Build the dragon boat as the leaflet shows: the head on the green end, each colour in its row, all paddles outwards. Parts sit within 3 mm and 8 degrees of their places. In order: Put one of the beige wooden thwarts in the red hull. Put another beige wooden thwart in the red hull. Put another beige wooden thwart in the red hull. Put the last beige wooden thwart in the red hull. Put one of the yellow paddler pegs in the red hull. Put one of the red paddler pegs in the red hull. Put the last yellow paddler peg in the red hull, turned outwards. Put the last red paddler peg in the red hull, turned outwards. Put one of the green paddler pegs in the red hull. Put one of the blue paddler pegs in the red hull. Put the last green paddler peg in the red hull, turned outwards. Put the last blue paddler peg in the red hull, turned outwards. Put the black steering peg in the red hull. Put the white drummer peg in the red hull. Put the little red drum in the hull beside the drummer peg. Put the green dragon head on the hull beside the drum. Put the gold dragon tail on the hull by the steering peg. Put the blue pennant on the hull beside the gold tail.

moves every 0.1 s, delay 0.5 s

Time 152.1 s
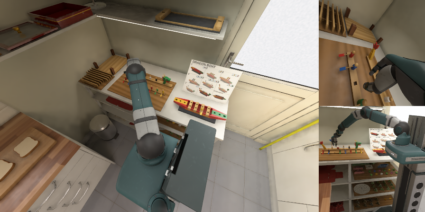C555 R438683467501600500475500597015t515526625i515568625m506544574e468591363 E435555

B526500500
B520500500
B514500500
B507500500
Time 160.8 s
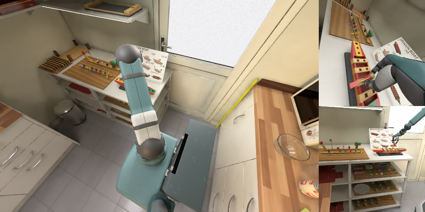C555 R438673436500600500471500596006t515534624i515563625m507545563e468560348 E435555

B485500500
B490500500
hold
hold
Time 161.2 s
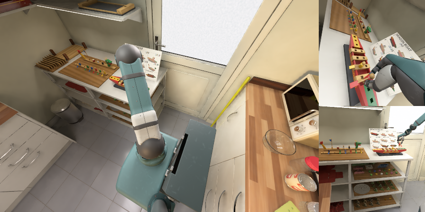C555 R437673436500600500471500596006t515534624i515563625m507545563e468560348 E435555

hold
hold
hold
R495502507
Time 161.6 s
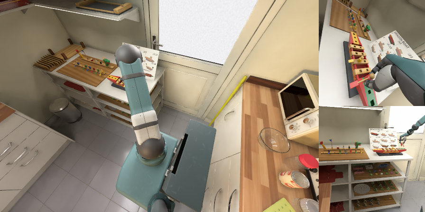C555 R438673436500600500471500596006t515534624i515563625m507545563e468560348 E435555

R489505514499501501500
R485509522498501501500
R483512526498501502500
R486515520
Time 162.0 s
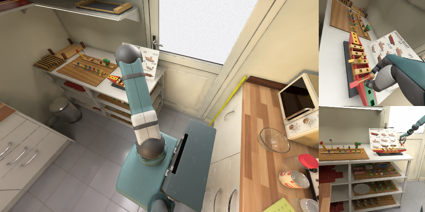C555 R438673436500600500471500596006t515534624i515563625m507545563e468560348 E435555

R491516511499501501500
R496514504
R499510501
R500506500
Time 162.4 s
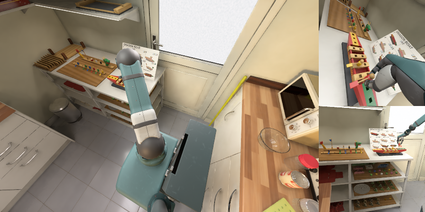C555 R432676445499600497472502596006t515534624i515563625m507545563e465569353 E435555

R500502500501500500500
hold
R500499500
hold
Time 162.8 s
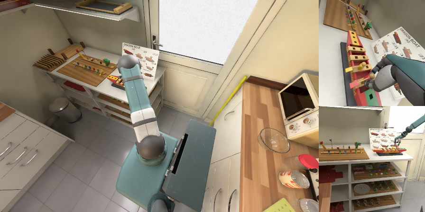C555 R430682448498600496473503596006t515534624i515563625m507545563e464575356 E435555

hold
hold
R501501500500502501500
R502503500500503502500
R501505500
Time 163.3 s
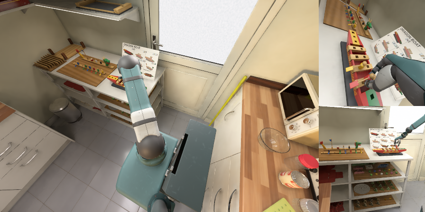C555 R430683448498600497473502596006t515534624i515563625m507545563e464576357 E435555

R500507500500501501500
hold
R500502500
hold
hold
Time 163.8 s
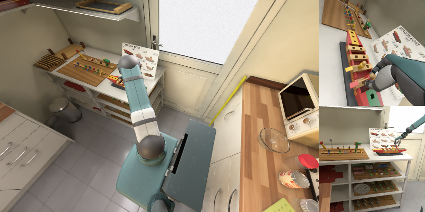C555 R430684448496600497476502597006t515534624i515563625m507545563e464576357 E435555

R500502499
R500505499
R500505500
R500503500
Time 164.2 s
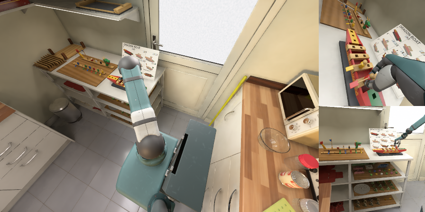C555 R430685448495600497476502597006t515534624i515563625m507545563e464577357 E435555

R500501500
hold
hold
Rt501504499i501496499
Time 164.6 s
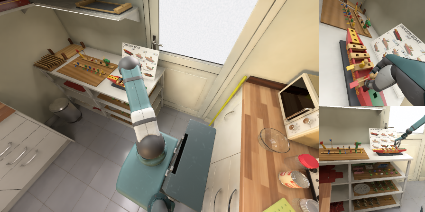C555 R430687448495600497476502597006t515534624i515563625m507545563e464578358 E435555

Rt500501500i500500501
Rt500498500i500502500
Rt500496500i500504500
hold
Rt500496500i500502500m500500501
